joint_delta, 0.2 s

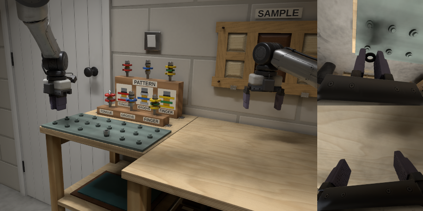R joints -13 8 -32 122 0 -106 32, 250 -99 129, 0 0 -100, 0 -100 0, 94. L joints 0 71 -40 72 80 -48 -30, 298 644 77, 0 1 -100, -40 -92 -1, 21. Torso joints 774. Base. Camera -631 189 325, 97 7 -24, 8 -100 3

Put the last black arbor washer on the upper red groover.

L531521504571470448570491 B500500500
